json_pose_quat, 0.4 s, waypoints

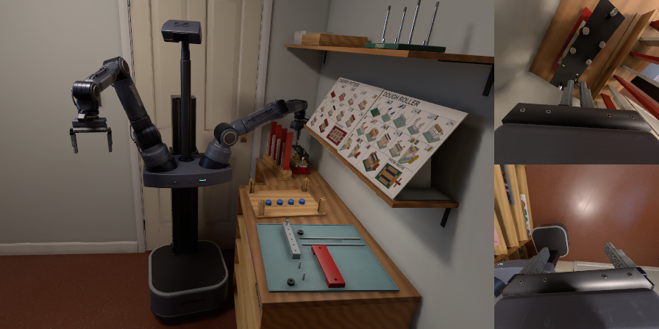R 362 -398 350, 0 0 -100, 0 -100 0, 110. L -176 750 197, 0 0 -100, 34 -94 0, 12. Base. Camera 1605 -180 772, -88 29 -37, 29 95 7
{"right": {"position": [0.362, -0.398, 0.350], "rotation": [0.000, 1.000, 0.000, 0.000], "gripper": 0.110}, "left": {"position": [-0.176, 0.750, 0.197], "rotation": [0.002, -0.985, -0.171, 0.000], "gripper": 0.012}, "base": [0.000, 0.000, 0.000]}

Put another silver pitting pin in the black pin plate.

{"left": {"position": [-0.176, 0.750, 0.195], "gripper": 0.007}}
